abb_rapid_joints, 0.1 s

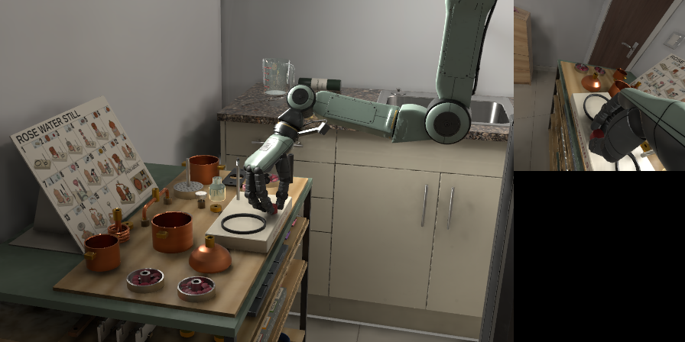R joints 4 -4 103 32 -81 -46, 473 99 933, -13 10 -99, 70 71 -2, 15, tips 19 35 149, 31 67 150, 8 71 149, -14 51 68. Torso joints 838. Base. Camera 173 1445 1504, 23 -91 -33, -97 -24 1
MoveAbsJ [4.1,-4.3,103.0,32.4,-80.8,-46.5], vmax, fine, tool0;
g_MoveTo 14.9;
Set_thumb [19.1,35.4,148.7];
Set_index [30.7,67.4,149.9];
Set_middle [7.6,71.4,149.4];
Set_ring [-13.7,51.3,67.6];
Set_torso [837.6];
Set_base [0.0,0.0,0.0];

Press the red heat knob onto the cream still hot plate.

MoveAbsJ [4.0,-4.3,103.0,32.5,-80.5,-46.5], vmax, fine, tool0;
g_MoveTo 0.4;
Set_thumb [23.6,71.9,134.2];
Set_index [26.7,48.8,141.4];
Set_middle [7.1,54.9,141.4];
Set_ring [-13.7,50.5,68.1];
